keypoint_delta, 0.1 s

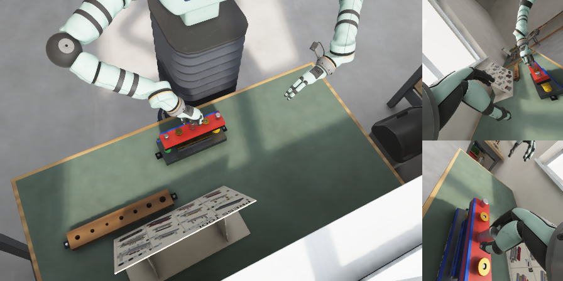R -20 1083 608, -1 100 1, 99 1 -11, 20, tips 12 16 104, 13 62 105, 6 36 61. L 314 976 674, -47 85 -23, 55 49 68, 69, tips 13 2 105, 20 -80 105, 5 -81 105. Base. Camera 1229, 4 89 45, 100 -4 0

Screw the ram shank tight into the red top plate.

R501498499496501484504501512t500500500i500500500m500500500 L501500500497498497502502503t500501500i500499500m500500500 B500500500
